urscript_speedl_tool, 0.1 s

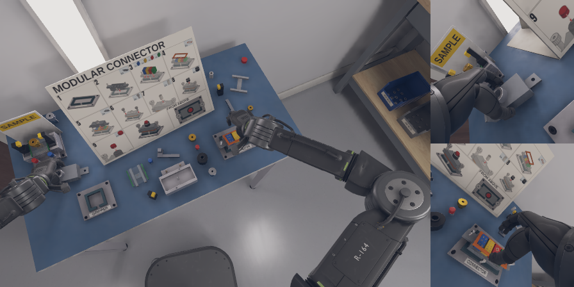R 98 767 332, 2 100 1, -44 0 90, 50, tips 12 7 104, 20 70 105, 5 70 105, -8 36 47, -18 35 43. L -451 839 200, 0 100 0, 31 0 -95, 46, tips 13 -10 104, 20 -69 105, 5 -69 105, -8 -34 56, -18 -33 50. Base. Camera 1711, 4 94 35, 100 -4 0

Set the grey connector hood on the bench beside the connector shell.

speedl(in_tool([0.197, 0.003, -0.073, -0.01, 0.02, -0.20]), a=5) # right
rq_move(92) # right
set_thumb([0.005, 0.028, 0.000]) # right
set_index([0.000, -0.017, 0.000]) # right
set_middle([0.000, -0.011, 0.000]) # right
set_ring([0.000, -0.010, 0.036]) # right
set_little([0.005, -0.010, 0.031]) # right
speedl(in_tool([0.000, 0.000, 0.000, 0.00, 0.00, 0.00]), a=5) # left
rq_move(164) # left
set_thumb([0.000, -0.013, 0.000]) # left
set_index([0.000, 0.019, 0.000]) # left
set_middle([0.000, 0.000, 0.000]) # left
set_ring([0.000, 0.000, 0.000]) # left
set_little([0.000, 0.000, 0.000]) # left
set_base([0.000, 0.000, 0.00])
